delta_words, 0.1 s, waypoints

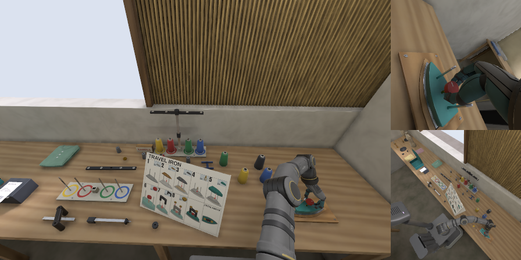R 563 706 373, -2 100 0, 48 1 -88, 26, tips 13 20 105, 17 58 105, 4 58 105. Base. Camera 1574, 0 59 81, 100 0 0

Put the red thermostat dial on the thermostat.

R right 1 down 12 tipaway 0 close 15t501511498i500493498m500496499 B500500500
